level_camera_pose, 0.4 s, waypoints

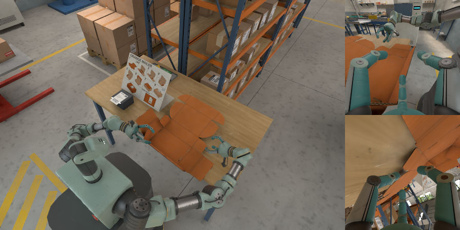R 265 1097 673, -54 59 60, -64 -75 16, 54, tips 0 -15 146, 39 22 147, -39 22 147. L -126 1015 670, 91 15 -37, -26 -49 -83, 74, tips 0 45 147, 39 -22 146, -39 -23 146. Base. Camera 1952, 1 76 64, 100 -1 0
R566774418446559560436425516054t500500500i500500500m500500500 L468754418591515463474451417074t500500500i500500500m500500500 B500500500

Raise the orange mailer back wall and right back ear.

R559782424446559560436425516054t500501501 L468754417591515463474451417074i501501500m499500500
